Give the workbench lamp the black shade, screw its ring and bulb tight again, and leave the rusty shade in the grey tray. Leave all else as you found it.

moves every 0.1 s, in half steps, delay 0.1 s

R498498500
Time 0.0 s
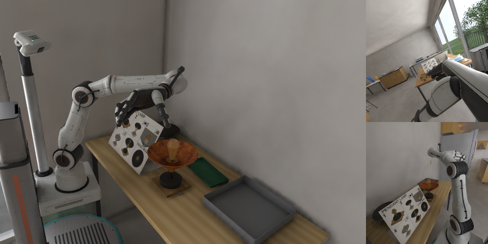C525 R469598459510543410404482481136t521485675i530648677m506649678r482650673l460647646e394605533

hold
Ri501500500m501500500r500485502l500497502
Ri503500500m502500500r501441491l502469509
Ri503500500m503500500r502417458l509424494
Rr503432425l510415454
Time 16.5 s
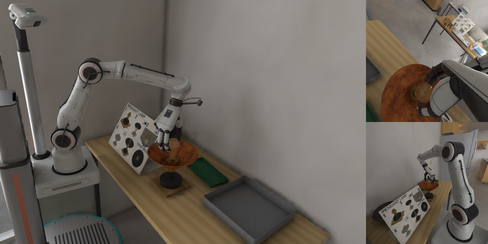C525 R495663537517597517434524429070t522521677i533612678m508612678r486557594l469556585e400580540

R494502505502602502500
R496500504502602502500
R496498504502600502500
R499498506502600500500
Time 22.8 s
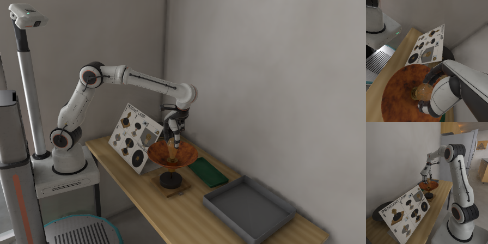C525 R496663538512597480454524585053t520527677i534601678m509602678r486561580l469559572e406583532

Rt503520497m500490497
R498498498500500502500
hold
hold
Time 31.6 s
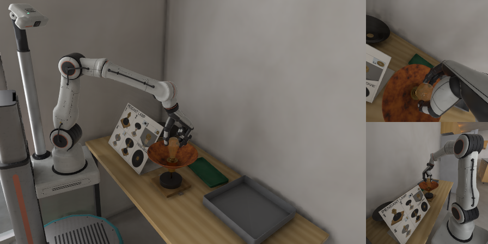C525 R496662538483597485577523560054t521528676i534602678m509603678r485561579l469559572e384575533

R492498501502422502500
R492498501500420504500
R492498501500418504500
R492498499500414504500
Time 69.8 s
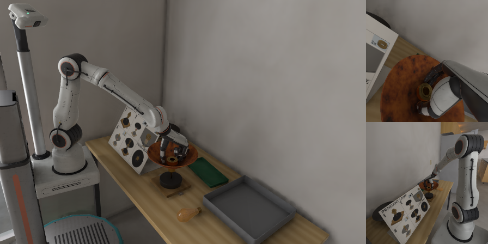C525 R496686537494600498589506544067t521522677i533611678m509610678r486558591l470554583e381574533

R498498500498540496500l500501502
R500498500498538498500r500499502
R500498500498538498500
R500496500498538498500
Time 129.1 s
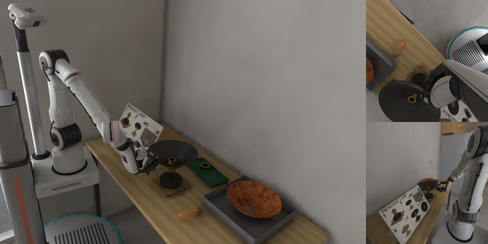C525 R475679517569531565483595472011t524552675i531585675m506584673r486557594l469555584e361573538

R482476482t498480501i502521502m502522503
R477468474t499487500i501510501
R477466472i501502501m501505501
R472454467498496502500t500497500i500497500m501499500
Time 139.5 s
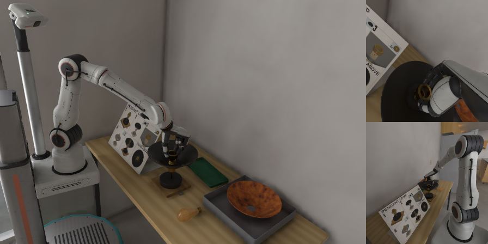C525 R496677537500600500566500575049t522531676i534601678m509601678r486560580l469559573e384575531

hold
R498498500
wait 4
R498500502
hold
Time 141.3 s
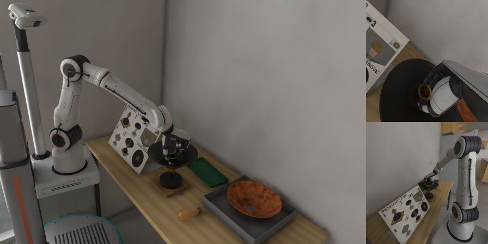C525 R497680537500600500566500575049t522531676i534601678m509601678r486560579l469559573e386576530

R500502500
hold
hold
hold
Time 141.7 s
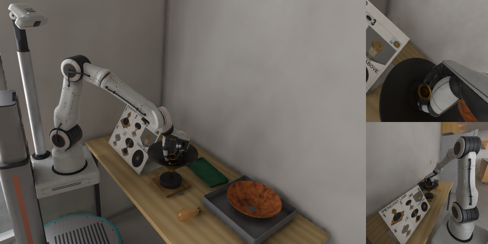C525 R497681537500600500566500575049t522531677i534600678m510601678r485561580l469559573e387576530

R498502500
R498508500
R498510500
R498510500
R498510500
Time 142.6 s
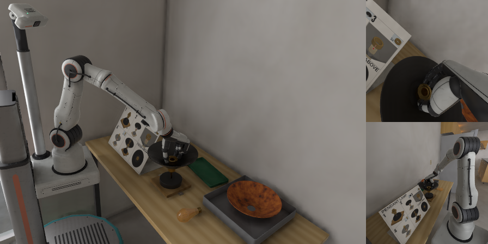C525 R497685537500600500566500575049t523530677i534600678m510601678r485561580l469559573e388576530

R498504500500540500500
R498502500500548500500
R498502500500548500500
R496504500498548498500
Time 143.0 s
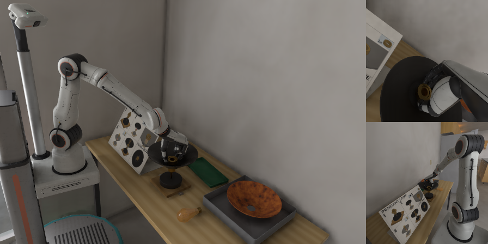C525 R497685537499600501585500553049t523530677i534600678m510600678r485561580l469559573e380574532

R496504500498548500500
R496502500498542500500
R496502500498534500500
R496502500498532500500
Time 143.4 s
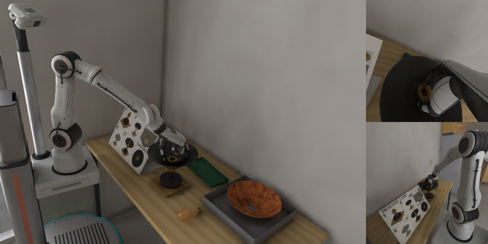C525 R496685537500600501597500525049t522530677i534600678m510601678r485561580l469559573e375573534

R496502500498530500500
R496502500498530500500
R496502500498530500500
R496502500498530500500
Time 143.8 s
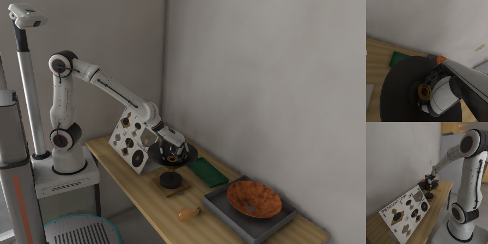C525 R496685537500600500600500499049t522530677i534600678m510601678r485561580l469559573e371573535

R496502500500532500500
R496502502500534500500t501525494
R498502500498534502500
R498502500498532502500
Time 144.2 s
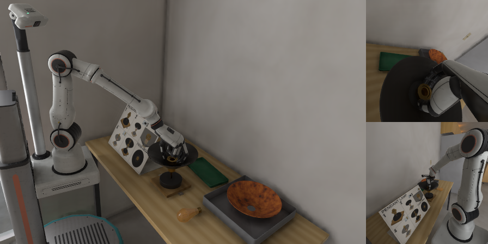C525 R496685537501600501597500476049t521531677i534600678m510601678r485561580l469559573e371573536

R498502500498534500500
R496500500498540500500
R496500500498556502500
R496500500498572502500
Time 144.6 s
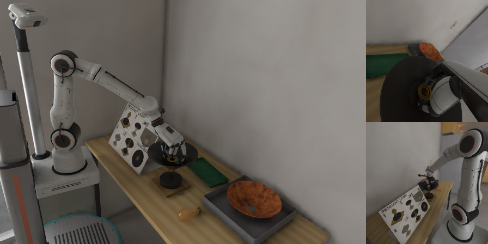C525 R496685537500600501586500448049t522531677i534601678m510601678r485561580l469559573e375573537

R496500500498568500500
R496500500498554500500
R498498500500534502500
hold
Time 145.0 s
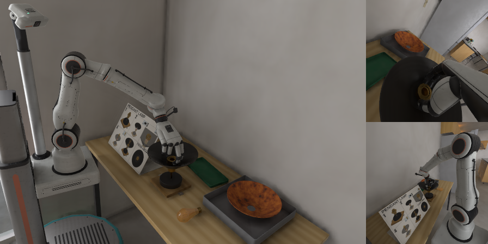C525 R496685537501600500554499416049t522531676i534601678m510601678r485561580l469559573e384575540

R498498500500502502500
hold
Rt502522495i498488497m499488496
Rt501510499i499495499m500495499
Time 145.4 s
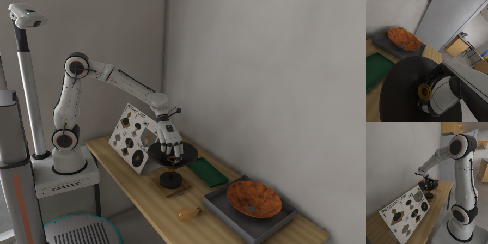C525 R496685537500600500551500414049t522531677i534601678m510601678r485561580l469559573e384575540

Rt500499500i500501500m501500500
Rm500501500
R498500500500498500500t500499500i500501500m500501500
R498500500500482500500t500498500i500502500m500502500
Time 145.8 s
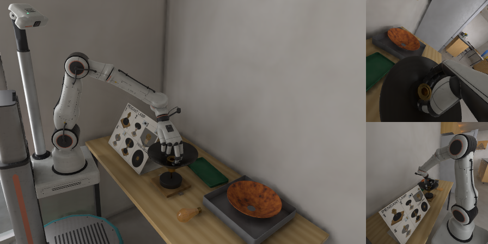C525 R496685537500600500552500415053t522529677i534603678m510603678r485561580l469559573e384575540

R498498498500462500500t500496500i500503500m500503500
R498498498502446500500t499493500i500509500m500508500r500499502l501497503
R498498498502438500500t499495500i500506500m499506500r500497509l501497508
R498498498502436502500m499503500r500498506l500499506
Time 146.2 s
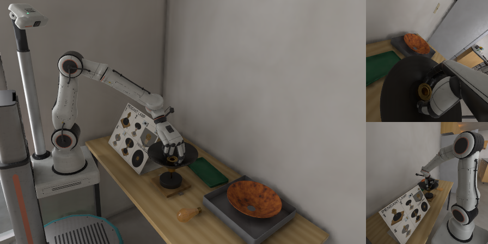C525 R496685537499600500576501435064t522524677i534609679m510609678r485560581l469557574e379574538

R498496500502442500500l501499503
R500496500502454498500r500500503l501500502
R498496498502464500500
R500498498502468500500t500501500r500500503l501500502
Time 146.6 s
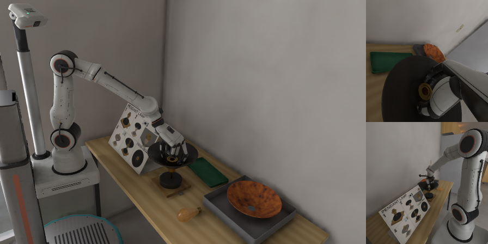C525 R496685537498600500596502472067t521522677i534611679m509610678r486558589l469556581e372573536

R500498498502468500500r500500503l500500502
R498498498502468500500r500500503l500500503
R500498498502468500500
R500498498502468500500r500499502l501500502
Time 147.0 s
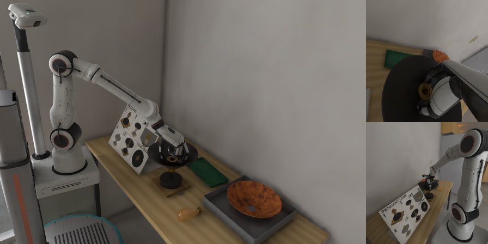C525 R496685537497600499600503497066t521523677i534611679m509610678r486558592l469556584e372573535

R500498500502466500500
R500498500502466500500
R500498500502466500500
R500498500502466500500
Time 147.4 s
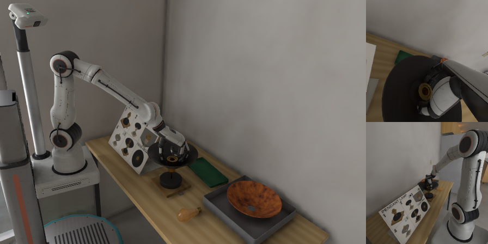C525 R496685537497600498597503522066t521523677i534611679m509610678r486557594l470556585e374573534

R500498498502468500500
R500498500502462502500
R500500500502450502500
R500498500502444500500
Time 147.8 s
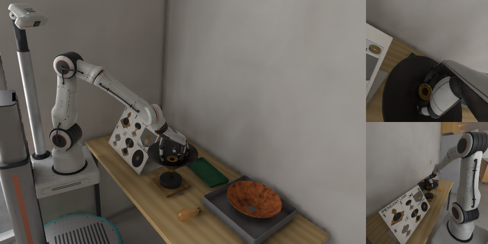C525 R496684537497600498586504551066t521523677i534611679m509610678r486557594l470556585e380574533

R500498500502440502500
R500498500500428502500
R500500500500414502500
R498500500500406504500
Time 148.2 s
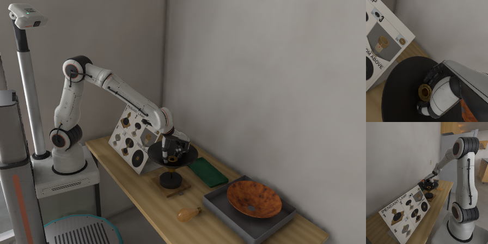C525 R496684537500600495546504588066t521523677i534611679m509610678r486557594l470556585e393578529

R498500498500398504500
R498500498500410504500
R498502500498434504500
R498500500498462504500
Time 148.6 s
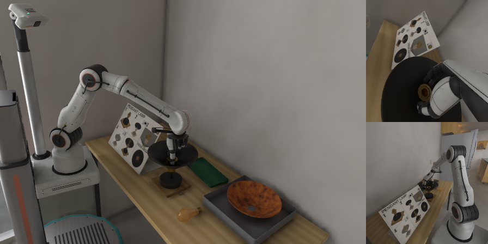C525 R496684537503600495488505599066t521523677i534611679m509610678r486557594l470556585e406584527

hold
R498500498500498504500
R498500500
hold
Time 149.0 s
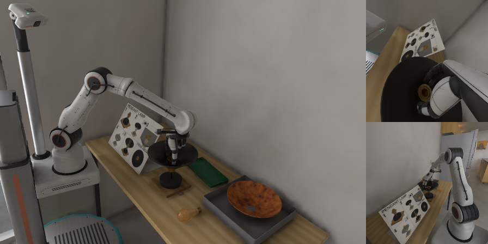C525 R496684537501600495476505597066t521523677i534611679m509610678r486557594l470556585e412587527

Ri500498500m500499500
Rt500505500i500494500m500494500
Ri500494500
Rt500505500i500493500m500494500
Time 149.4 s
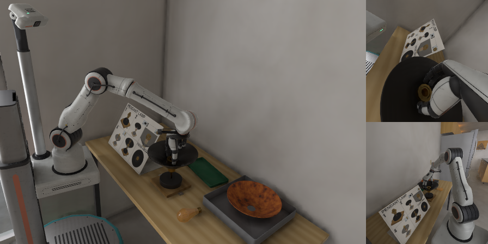C525 R496684537501600495477505597058t521526677i534605679m509606678r486557594l470556585e412587527

Rt500504500i500493500m500494500
Rt500499500i500493500m500494500
Rt500499500i500498500m500499500
Rt501510498i499494498m500496498r500500498l500500498
Rt501521496i498490497m500492497r500500496l501500496
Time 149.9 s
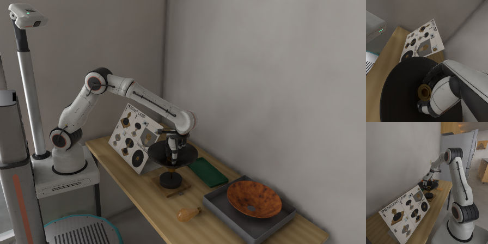C525 R496684537501600495477505597053t521526677i534600679m509601679r486557594l470556585e412587527

Rt502527494i498487497m500489496r500500496
Ri498487497r500500496l501501496
R498498500500514500500i498486497m500488497r500500496l501501496
R498498500500534500500t502525495r500501496
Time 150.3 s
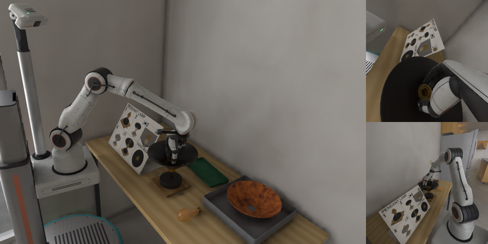C525 R496685537501600495478505597049t521530676i534600678m509600678r486557588l470556580e411586527

R498498500498560498500r500501496l500501497
R498498500498584498500r500501496l500501497
R498498498500594498500
R498498498500592498500r500501497l500501497
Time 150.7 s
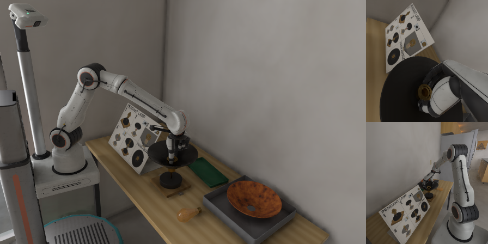C525 R496685537497600495528506596049t521529676i534600678m509600678r486558583l470558575e398580528

R496498498498586496500
R496498498498576496500m499488496r499502498l500501498
R496498498498564496500
R496498498498560498500
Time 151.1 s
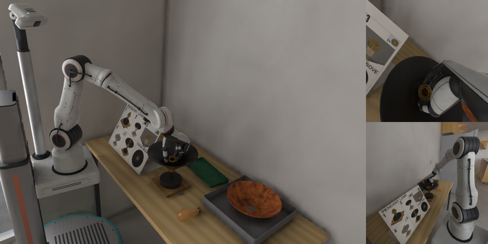C525 R496685537495600498579506562049t521530676i534600678m509600678r486559581l469559573e384575532

R496498498498552498500t503525495r500502499
R496498498498544498500
R496498498496538500500
R496500498496538500500
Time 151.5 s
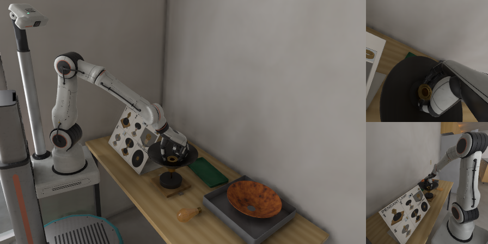C525 R496685537495600500596505528049t521531677i534601678m508601678r486561580l469559572e377574534

R496500498498538500500
R494500499498538500500
R494500499498536500500
R494500499498536500500
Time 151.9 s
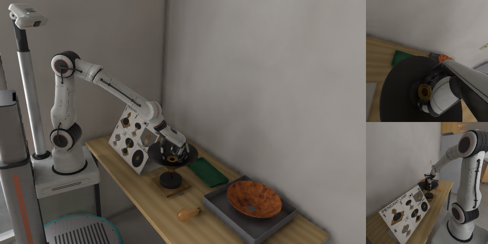C525 R496685537495600501600505499049t522531677i534601678m508601678r486561580l469559572e374573535

R494500499498538500500
R496500498496538502500
R496500498496542502500
R494500499498548502500
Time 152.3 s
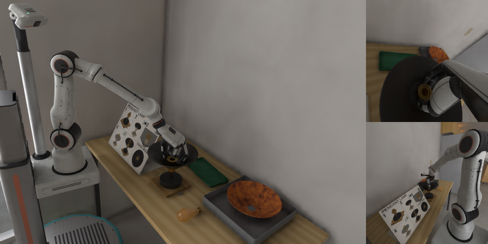C525 R496685537495600502597505474049t522531677i534601678m508601678r486561580l469559572e373573536

R494498499498552500500
R496498498498554500500t500523494i498484496
R496500498498570502500
R496498498498590504500
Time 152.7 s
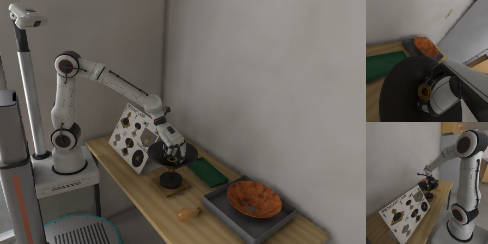C525 R496685537497600504580505440049t522531677i534601678m508601678r486561580l469559572e377574537

R494498499498600502500
R494498499498600502500
R494498499498600504500
R494498501498600504500
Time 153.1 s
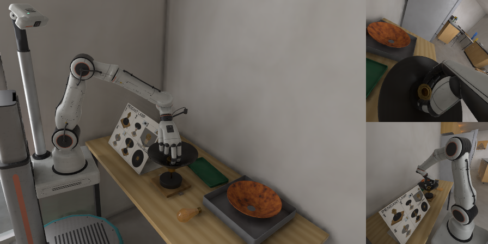C525 R496685537501600506511506401049t522530676i534600678m508600678r486561580l469559572e397579543

R494498501500602504500
R494498501500600504500
R494498501500598502500
R494498503502600502500
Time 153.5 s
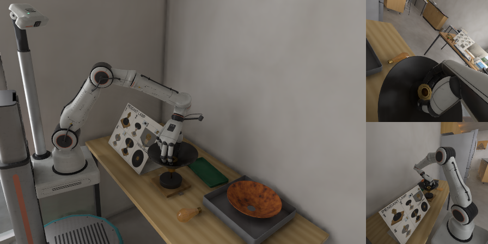C525 R496685537504600503438505422049t522530676i534600678m508600678r486561580l469559572e415589545

R494498503502598502500
R496498502502598502500t499525495
R496498502502580502500
R496498502502558500500
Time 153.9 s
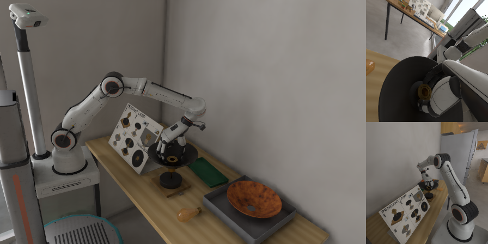C525 R496685537505600500401505485049t521530676i534600678m508600678r486561580l469559572e425596539

R496498502502530500500
R496498502502510500500
hold
hold
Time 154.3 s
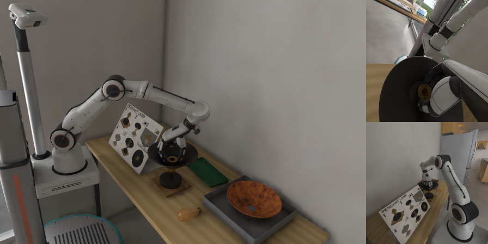C525 R496685537505600499400505506049t521530677i534600678m508600678r486561580l469559572e425597538

Rt500515497i499491498m500493498
Rt500503500i500499500m500499500
R496498502502496500500t500499500i500501500m500501500
R498498500502492500500t500499500i500502500m500502500
R498498500500476500500t499499500i500502500m500502500
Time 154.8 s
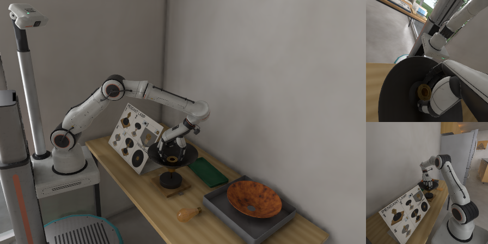C525 R496685537505600500400505504053t521527677i534602678m508601678r486561580l469559572e425597538

R498498498500454500500t500498500i500502500m500503500
R498498498500428500500t500494500i499508500m500507500r500498503l501498503
R498498498498408500500t500495500m500507500r500496505l501496504
R498498498498400500500t500497500r500498509l501498507
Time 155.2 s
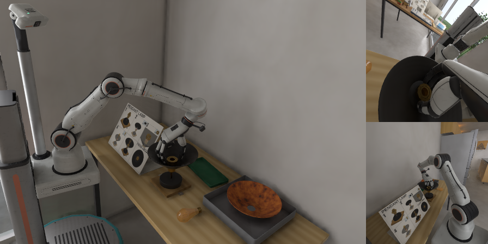C525 R496685537505600503407506464062t521524677i534608678m508607678r486560582l469558574e423595541

R498498498498398500500i500501500r500499507l500499505
R498496498498398498500r500499506
R498496500498398498500m501501500r500499504l500500502
R500496500498400500500t500501500r500500503l501500502
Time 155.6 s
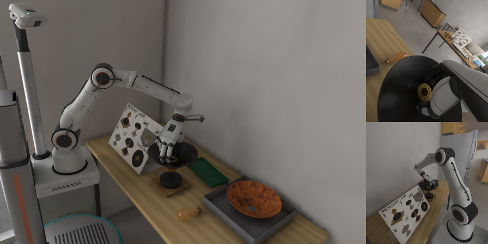C525 R496685537502600506467506406067t521522677i534610678m509610678r486557591l469556580e406584545

R500496498500398500500r500500503l501500502
R498496498500398498500l501500503
R498496500500400496500r500500501
R498498502500398498500
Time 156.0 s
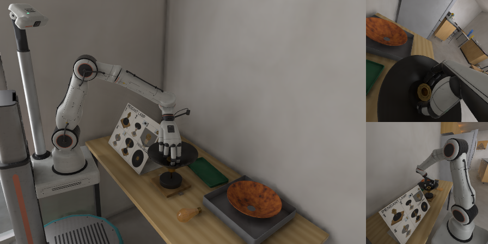C525 R496685537496600505542506409066t521523677i534610678m509611678r486557594l470556584e388576541

R498496500502402498500
R498496500502418496500
R498496500502436496500
R498498500502446498500
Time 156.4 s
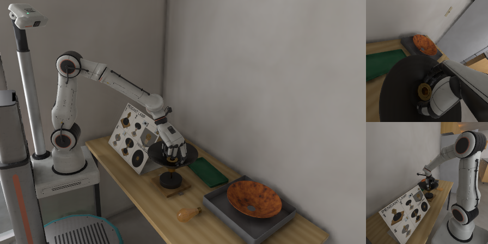C525 R496685537494600502587507451066t521523677i534610678m509611678r486557594l470556584e376574537

R498498498502450498500
R498498498502456498500
R500498498502462498500
R500498500502464498500
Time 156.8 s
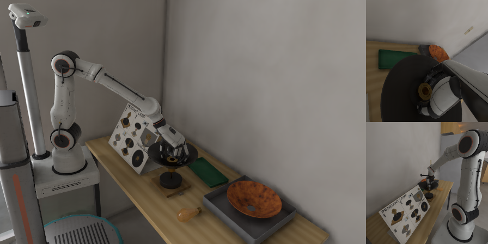C525 R496685537493600500598506483066t521523677i534610678m509611678r486557594l470556584e374573535

R500498500502462498500
R498498498502462498500
R498498498502462498500
R500498498502462500500
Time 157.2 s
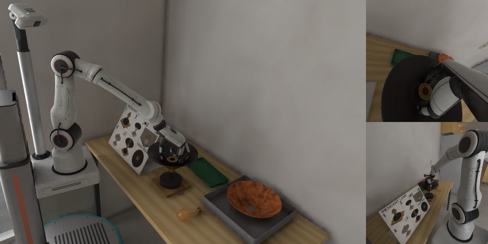C525 R496685537494600499599506508066t521523677i534610678m509611678r486557594l470556584e374573535

R500498498502460500500
R500500500502460500500
R500498500502460500500
R500498500502456500500
